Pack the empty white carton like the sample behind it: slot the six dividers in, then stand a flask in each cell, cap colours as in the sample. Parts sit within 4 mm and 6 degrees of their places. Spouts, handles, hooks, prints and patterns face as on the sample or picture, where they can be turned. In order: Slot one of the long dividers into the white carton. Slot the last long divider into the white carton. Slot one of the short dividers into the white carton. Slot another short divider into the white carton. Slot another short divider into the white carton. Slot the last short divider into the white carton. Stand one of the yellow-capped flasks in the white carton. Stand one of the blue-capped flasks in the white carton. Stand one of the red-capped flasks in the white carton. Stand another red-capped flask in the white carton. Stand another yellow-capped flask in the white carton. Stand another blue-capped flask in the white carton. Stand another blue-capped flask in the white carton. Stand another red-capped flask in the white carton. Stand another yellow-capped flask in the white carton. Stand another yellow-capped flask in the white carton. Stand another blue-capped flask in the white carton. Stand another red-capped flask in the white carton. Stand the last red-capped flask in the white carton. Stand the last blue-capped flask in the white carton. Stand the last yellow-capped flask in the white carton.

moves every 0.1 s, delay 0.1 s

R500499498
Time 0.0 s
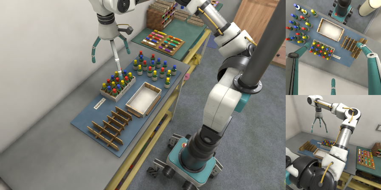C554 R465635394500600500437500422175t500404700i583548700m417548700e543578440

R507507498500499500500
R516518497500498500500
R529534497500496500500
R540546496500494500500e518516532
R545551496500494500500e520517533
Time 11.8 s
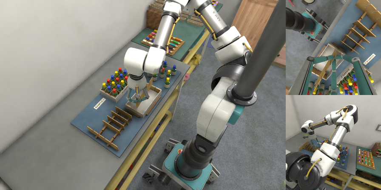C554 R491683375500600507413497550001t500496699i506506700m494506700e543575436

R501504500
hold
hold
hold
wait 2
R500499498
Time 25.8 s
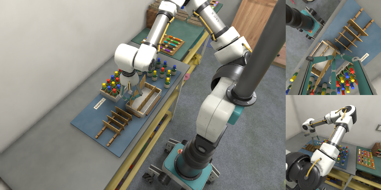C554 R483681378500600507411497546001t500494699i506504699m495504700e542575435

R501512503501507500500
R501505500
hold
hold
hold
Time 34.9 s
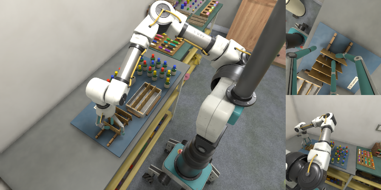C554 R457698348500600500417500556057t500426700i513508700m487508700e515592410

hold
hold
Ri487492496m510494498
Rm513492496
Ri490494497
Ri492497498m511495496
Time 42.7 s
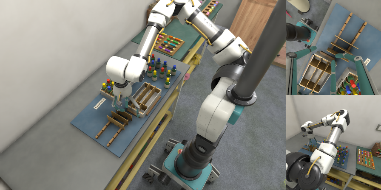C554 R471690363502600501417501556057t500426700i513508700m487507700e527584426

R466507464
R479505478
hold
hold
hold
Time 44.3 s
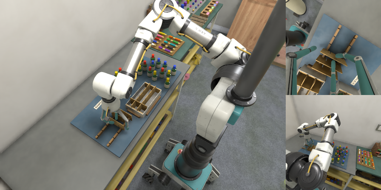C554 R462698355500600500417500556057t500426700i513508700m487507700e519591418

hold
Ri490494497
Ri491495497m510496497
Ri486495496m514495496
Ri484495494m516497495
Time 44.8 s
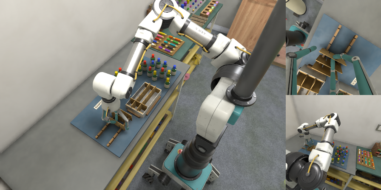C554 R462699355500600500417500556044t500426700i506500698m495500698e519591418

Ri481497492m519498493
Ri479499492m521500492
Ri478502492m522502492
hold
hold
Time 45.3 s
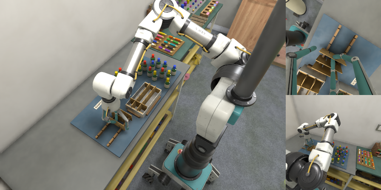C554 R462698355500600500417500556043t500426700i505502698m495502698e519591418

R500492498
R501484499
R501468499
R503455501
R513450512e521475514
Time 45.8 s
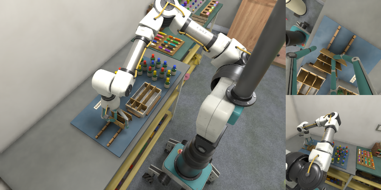C554 R462693355500600500417500556044t500426700i505503698m495503698e520589418

R525453525e531473526
R539466539e541475539
R548479548e547482547
R552490552e550489550
R554496554e554492550
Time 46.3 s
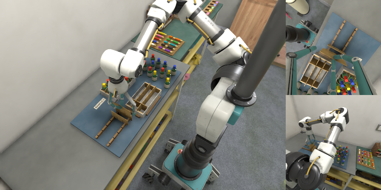C554 R473679366499600500417500556044t500426700i505503698m495503698e532580428

R554498555
R553500553
R546504545
R536507535
R522507521501499499500
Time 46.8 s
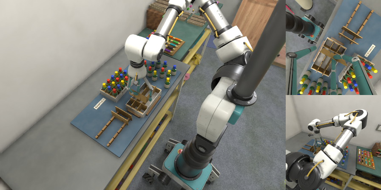C554 R493680387499600499417500556044t500426700i505503698m495503698e556579448

R512504510
hold
hold
hold
hold
R500501499
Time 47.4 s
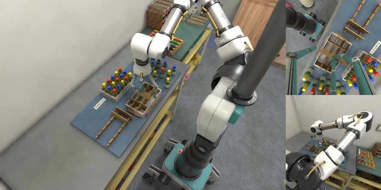C554 R496681390500600500417500555044t500426700i505503698m495503698e559579450

R500504499499500499500
R500508499
R500511499
R500514499e497506502
R500516498
R501517498
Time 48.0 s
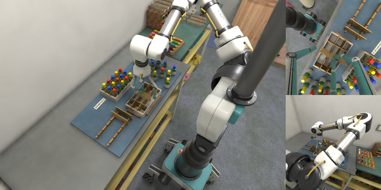C554 R496684391501600499417501555044t500426700i505503698m495503698e558581451

R501517498
R500519499
R500521499
R500522499
R501522498
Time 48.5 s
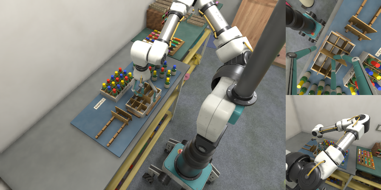C554 R496691390501600499417501556044t500426700i505503698m495503698e555584451

R501520499
R501516498
R500511498
hold
hold
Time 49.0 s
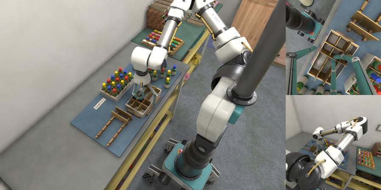C554 R496698390501600499417501555044t500426700i505503698m495503698e553588452

hold
hold
Ri508505500m492505500
Ri507504498m493504498
hold
Ri507504501m493504501
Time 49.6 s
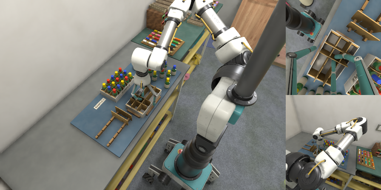C554 R497699390501600499417502555052t500426700i510506696m490506696e553589452

Ri503502502m497502502
Ri501500503m499501503
Rm501499503
Rm502498503
Ri499500500m503498502
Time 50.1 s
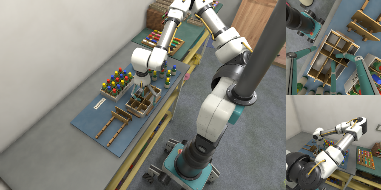C554 R497699390501600499417501555057t500426700i513508699m487507700e553589452

R500499499m501500500
Rm499501499
Rm498501498
hold
hold
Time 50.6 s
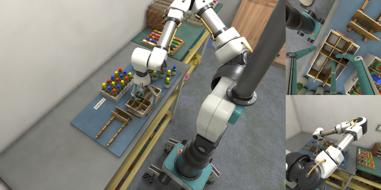C554 R496699390501600499417501555057t500426700i513508699m487507699e553589452

R500486499e506491499
R498475497
R487470485
R473473471
R459482457501500500500
R449489449e449497458
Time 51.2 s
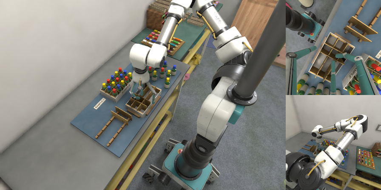C554 R492691386501600499417501555057t500426700i513508699m487507699e548584447

R445495444
R445499443500500501500
R450503447
R458507456
R472506470
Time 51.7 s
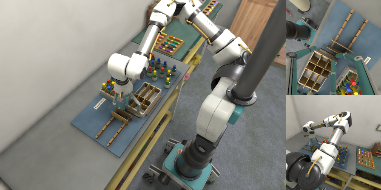C554 R474690369501600500417501556057t500426700i513508699m487507699e531585432

R485504483500500501500
hold
hold
hold
hold
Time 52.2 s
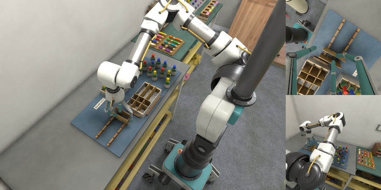C554 R467691362500600500417500556057t500426700i513508699m487507699e525588426

hold
R500508499e497502497
R499516499
R499521498
R499519498
R500513498
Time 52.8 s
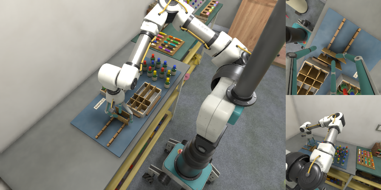C554 R466696362500600500417500556057t500426700i513508699m487507699e523590425

hold
hold
hold
hold
Ri487492497m513493497
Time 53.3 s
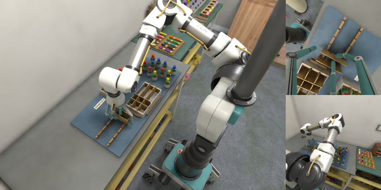C554 R466698361500600500417500556057t500426700i513508699m487507699e523591425

hold
Ri490494497
Ri491496497m510496497
Ri486495495m515495495
Ri482495493m517496494
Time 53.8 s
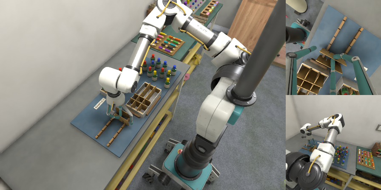C554 R466698361500600500417500556044t500426700i506501698m495501698e523591425

Ri481497492m519498492
Ri479500492m521500492
Ri478502492m522502492
hold
hold
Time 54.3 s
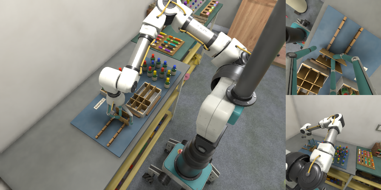C554 R466698361500600500417500556043t500426700i505502698m496502698e523591425

R500493499
R500484499
R501468500
R503455502
R514450512e524474514
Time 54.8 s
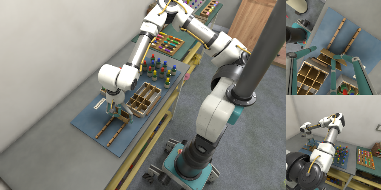C554 R466693362500600500417500556044t500426700i505503698m496503698e524589425

R526453525
R539466539
R548479549
R552491554e556492548
R553496556
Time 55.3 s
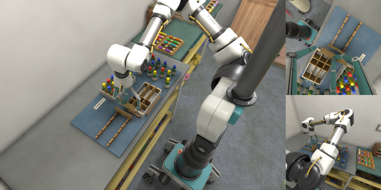C554 R478679373500600500417500556044t500426700i505503698m496503698e537581435

R554498555
R553499553
R546503546e557506535
R537507536
R523507522
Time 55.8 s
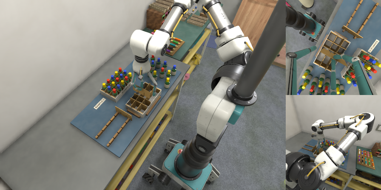C554 R498680395500600499417500556044t500426700i505503698m496503698e564581454

hold
hold
hold
R501499499
hold
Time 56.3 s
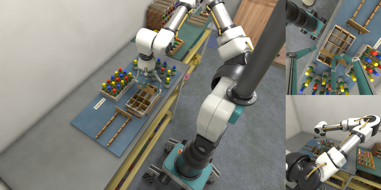C554 R501681398500600500417500556044t500426700i505503698m496503698e567582456

hold
R501501499
R502504499499500500500
R502508499
R502511499
R501514499
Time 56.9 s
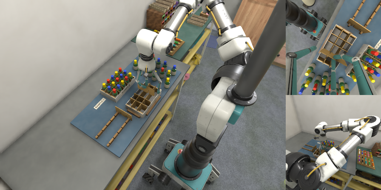C554 R502682398500600499417501556044t500426700i505503698m496503698e568583456

R500516498
R500517498
R500517498
R500518499
R500520499
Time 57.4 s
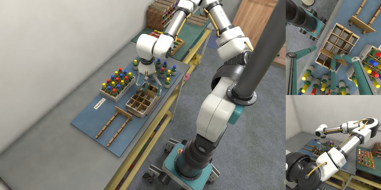C554 R502689398500600499417501556044t500426700i505503698m496503698e566586457

R500522499e496511504
R500522498500500501500e496512504
R500520498e496510503
R500516498
R500510499
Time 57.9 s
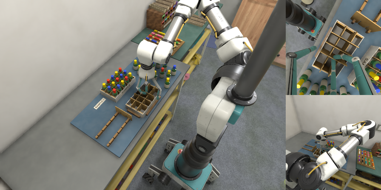C554 R502697398500600499417501556044t500426700i505503698m496503698e563590458

hold
hold
hold
Ri509505500m491505500
Ri507504499m493504499
Ri507504499m493504499
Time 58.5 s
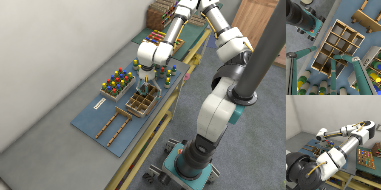C554 R502698398499600499417500556045t500426700i506503697m495503697e563591458

Ri507504501m493504501
Ri503502502m497502502
Ri500500502m498501503
Rm501499503
Rm503499503
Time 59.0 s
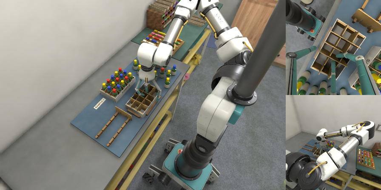C554 R502699398500600499417500556059t500426700i515508699m486508699e563591458

Rm504499501
Rm502500499
Rm499500498
hold
hold
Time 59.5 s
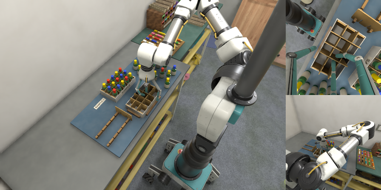C554 R502699398500600499417500556056t500426700i513508699m488507699e563591458

hold
Ri500500501
hold
R500499498
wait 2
R500487498
R499475496
R490470488
R479474477
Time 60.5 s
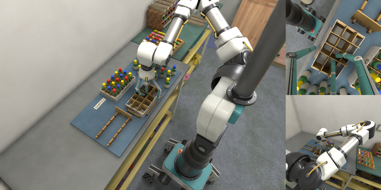C554 R502696398499600499417500556056t500426700i513508700m487507699e563590458

R467483466e463489475
R459490458e452493469
R455494454501500499500e447497465
R454497452501500500500e447500462
R454499452e449502460
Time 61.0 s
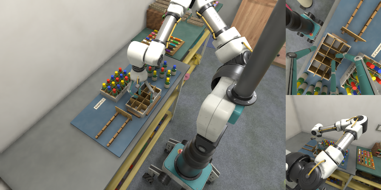C554 R490690387500600499417501556056t500426700i513508700m487507699e551585449

R455501453
R460504458
R468506465
R479506477
hold
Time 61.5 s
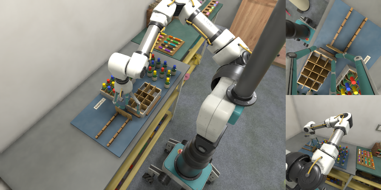C554 R473691370500600500417500556056t500426700i513508700m487507699e531588433

hold
hold
hold
R500508499501500500500
R499516499
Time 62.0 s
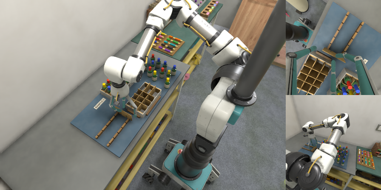C554 R471691368500600500417500556056t500426700i513508700m487507699e530588433

R499521499
R499520499
R500513499
hold
hold
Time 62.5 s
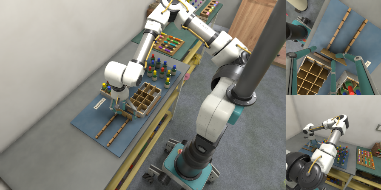C554 R471698369500600500417500556056t500426700i513508700m487507699e528592432

hold
hold
Ri490494498m512493497
Ri487492496
hold
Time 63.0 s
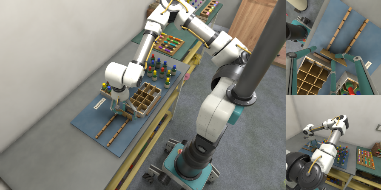C554 R471698368500600500417500556045t500426700i507503699m495502698e528592432

Ri490495496m508496498
Ri485495494m513497496
Ri482495492m517497494
Ri480498492m520498492
Ri479500492m521500492
Ri478501492m522502492
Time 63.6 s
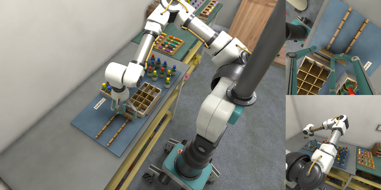C554 R471698368500600500417500556043t500426700i505500698m495500698e528592432

hold
hold
R500493499
R500484499
R501467500e509484501
